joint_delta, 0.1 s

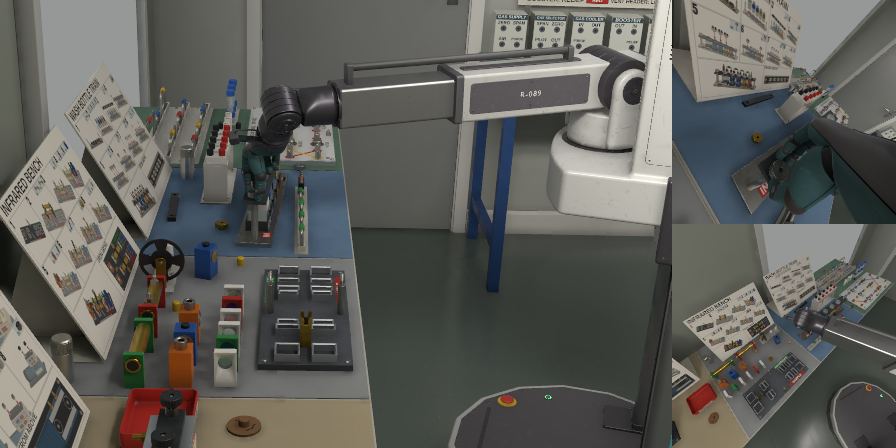R joints -33 88 207 -37 -87 89, 702 295 115, 0 -1 -100, 58 -81 1, 25, tips 16 28 122, 23 69 122, 6 67 122, -8 28 66, -17 31 57. Torso joints 640. Base. Camera 61 2127 849, 23 -90 -38, -96 -26 3

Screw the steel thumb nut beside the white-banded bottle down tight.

R524498444551696222498t500502499i500499500m500500500r500500500l501500501 B500500500
